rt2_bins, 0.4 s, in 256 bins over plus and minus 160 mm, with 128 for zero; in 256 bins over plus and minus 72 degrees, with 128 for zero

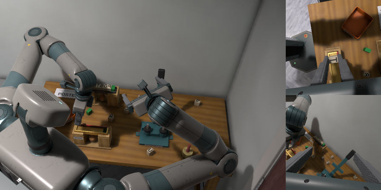R 461 -78 435, 55 67 -50, 84 -46 29, 128. L 354 176 157, -10 18 -98, 86 50 0, 27. Base. Camera -225 -532 1290, 57 37 -73, 59 -81 5

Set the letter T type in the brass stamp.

0 128 128 128 128 128 128 0 128 127 128 128 128 128 213 128 128 128
